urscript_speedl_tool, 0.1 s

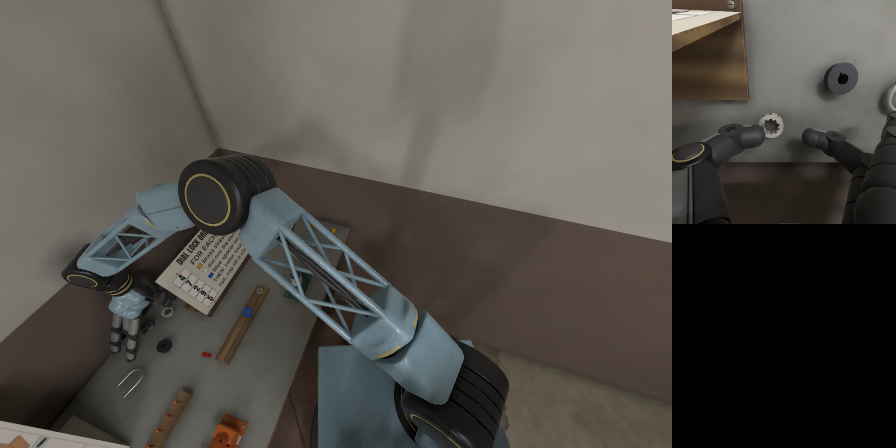R -556 790 293, 5 100 -4, -34 -3 -94, 43, tips 0 -34 158, 30 125 157, 0 32 160, -30 124 157. Base. Camera 820, 0 76 65, 100 0 0

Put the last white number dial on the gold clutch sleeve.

speedl(in_tool([-0.002, -0.035, 0.017, -0.01, -0.04, 0.00]), a=5)
rq_move(193)
set_thumb([0.000, 0.000, 0.000])
set_index([0.000, -0.010, 0.009])
set_middle([0.000, -0.016, -0.010])
set_ring([0.000, -0.015, 0.015])
set_base([0.000, 0.000, 0.00])
